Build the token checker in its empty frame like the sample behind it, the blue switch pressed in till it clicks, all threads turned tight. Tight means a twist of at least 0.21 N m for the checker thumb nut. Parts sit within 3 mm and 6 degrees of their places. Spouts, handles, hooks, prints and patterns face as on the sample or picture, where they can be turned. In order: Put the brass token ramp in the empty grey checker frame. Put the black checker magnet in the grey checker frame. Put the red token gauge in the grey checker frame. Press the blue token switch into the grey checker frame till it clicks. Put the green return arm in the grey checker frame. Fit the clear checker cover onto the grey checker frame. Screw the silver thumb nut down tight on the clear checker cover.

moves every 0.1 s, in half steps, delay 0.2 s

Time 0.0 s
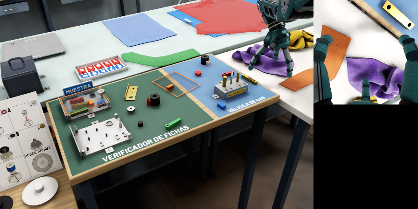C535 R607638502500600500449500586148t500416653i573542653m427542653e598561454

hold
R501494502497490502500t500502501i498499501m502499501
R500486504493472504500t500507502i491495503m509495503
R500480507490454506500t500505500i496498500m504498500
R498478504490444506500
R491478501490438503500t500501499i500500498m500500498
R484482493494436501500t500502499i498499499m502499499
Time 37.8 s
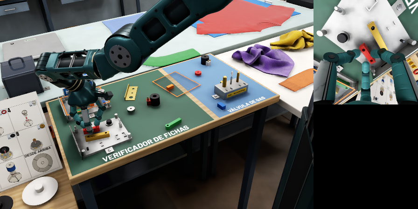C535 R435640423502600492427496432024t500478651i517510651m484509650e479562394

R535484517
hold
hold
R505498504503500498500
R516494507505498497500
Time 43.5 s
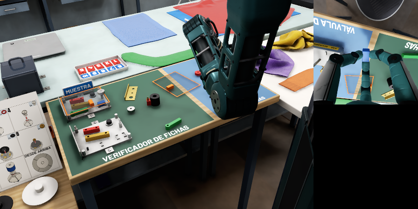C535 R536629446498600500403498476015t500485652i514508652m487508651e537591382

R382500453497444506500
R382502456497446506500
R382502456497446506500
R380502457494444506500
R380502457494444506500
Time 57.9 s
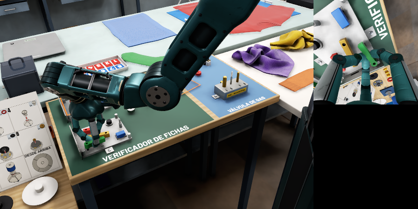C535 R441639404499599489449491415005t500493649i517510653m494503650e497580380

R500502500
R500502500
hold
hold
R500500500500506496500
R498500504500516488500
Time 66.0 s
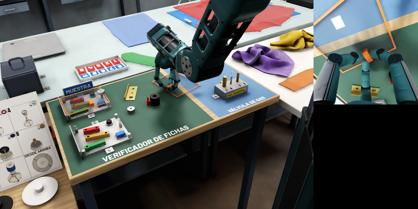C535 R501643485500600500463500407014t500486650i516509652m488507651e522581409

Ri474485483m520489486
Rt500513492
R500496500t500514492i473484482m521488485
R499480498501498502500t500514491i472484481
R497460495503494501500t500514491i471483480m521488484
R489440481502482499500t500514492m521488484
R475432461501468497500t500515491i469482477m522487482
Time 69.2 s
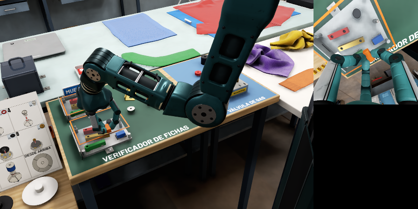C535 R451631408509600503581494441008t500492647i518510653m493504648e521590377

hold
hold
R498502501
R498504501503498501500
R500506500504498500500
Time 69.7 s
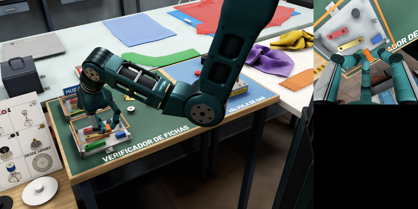C535 R451631408509600503581494441008t500492647i518510653m493504648e521590377

R502506499
R502508499
R500510500
R500512500
R500510500
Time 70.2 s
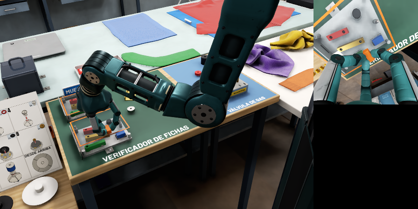C535 R451633408509599505581495442008t500492647i518510653m493504648e521590376

R500510500
R500510500
R500510500
R500508500
R500508500
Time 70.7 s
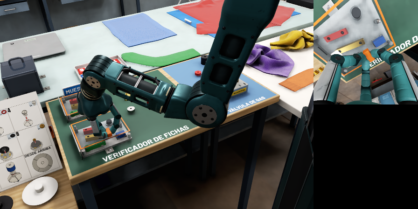C535 R451636408509599505581495442008t500492647i518510653m493504648e522590376

R500510500
R500508500
hold
R500500500
hold
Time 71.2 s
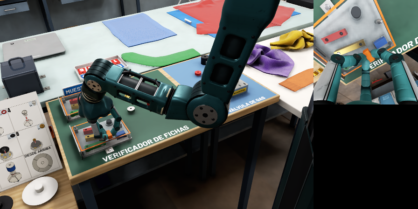C535 R451638408509599505581495442007t500493647i518510653m493504648e522590376

hold
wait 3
R500498500t500511493i468482478m519489485
Rt500500499i481489488m507496494
R500498500t500486504i499499497m490506502
Rt500480505i506504499m483510504
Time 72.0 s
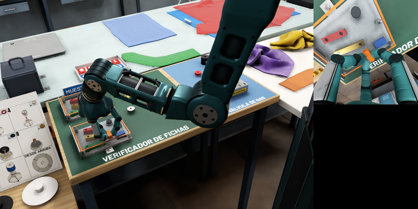C535 R451638408509599505581495442007t500492647i518510653m493504648e522590376

Rt500479505i507504500m481511505
Rt500486503i508504501
R500498500t500490502i503502501m494504502
R501484502m496502501
R502470508500504500500t500498500m499501500
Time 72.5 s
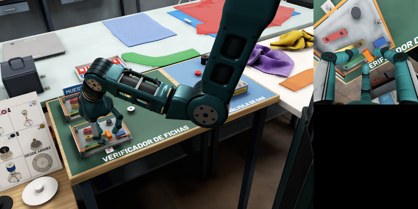C535 R451637408509599505581496442039t500472652i524514652m477513652e522590376

R510468524499518503500t500507498i494497498m506496498
R517480541499532503500t500513496i488493495m513492495
R522490554499544503500t500502500i499500500m501500500
R525494562499552503500t500502500i497498500m503498500
R525496567498558504500t500497502i506503503m494503503
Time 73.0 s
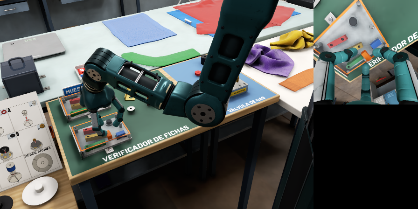C535 R453632413508600504574496433033t500473651i520512651m479512651e521590377

R526498568500560504500
R526500568502560503500
R528500567502560503500
R528500567502560503500
R528502567503558505500
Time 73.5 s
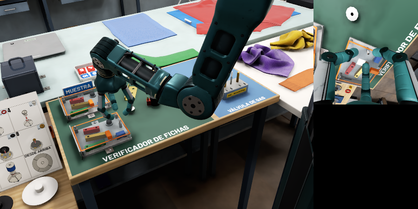C535 R459631430505600499532498405037t500473652i523513653m477513653e518588383

R523508563505556504500
R522514554504550502500
R516522539503538501500
R510528522501524502500
R503520510
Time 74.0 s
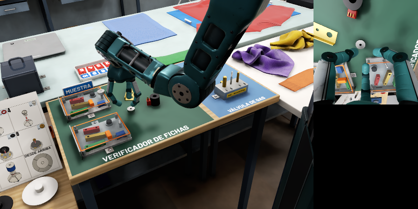C535 R465632446500600500482500402038t500473653i523513653m477513653e513585390

R501508502500504500500
R500500500
hold
R500502500
R499512498
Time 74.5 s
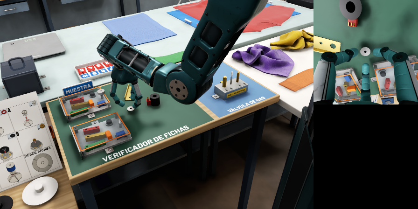C535 R466636449500600500470500404038t500473653i523513653m477513653e512585392

R499522498
R499528498
R500528500t500502500i499499500m501499500
R500524500t500504499i495497498m505497498
R500516500t500502500i499499500m501499500
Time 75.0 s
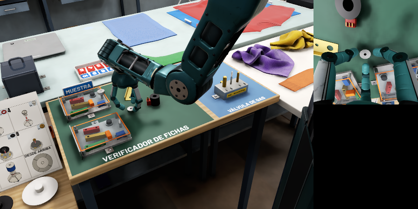C535 R466641449500600500471500404038t500473653i523513653m477513653e513585392

R500508500
hold
hold
Rt500503500i498499500m503498500
Rt500505500i495497500m505497500
Rt500505500
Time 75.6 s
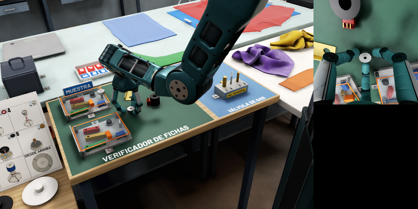C535 R466644449500600500471500404034t500475652i522513653m478513653e513585392

Rt500505500i495497500m505497500
Rt500501500i499500500m505497500
Rt500503499i496497498m504497498
Rt500507497i490494495m509495495
Rt500509496i489494494m509495494
Ri490494495
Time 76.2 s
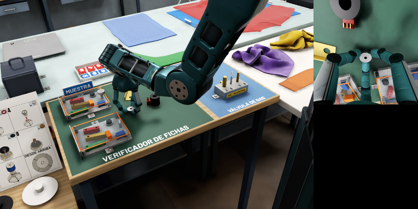C535 R466644449500600500471500404023t500479653i518510653m483510653e513585392

hold
Ri491495496
hold
hold
R500496500
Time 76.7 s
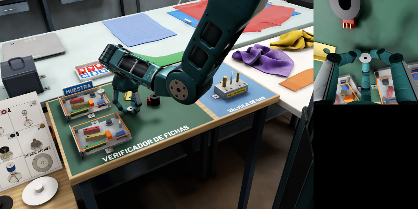C535 R466644449500600500471500404022t500480653i517510652m484509652e513585392

R500486500e502488499
R500480500e502478499
R500482500e500480500
hold
hold
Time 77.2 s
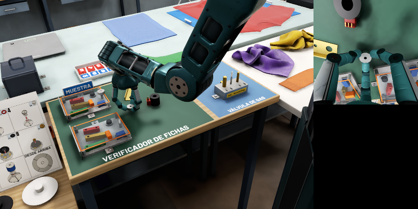C535 R466641449500600500471500404022t500480653i517510652m484509652e513583392

hold
R499482498502490499500
R494462494502482499500
R485448483500472500500
R473444469500464500500
R452454449500454500500
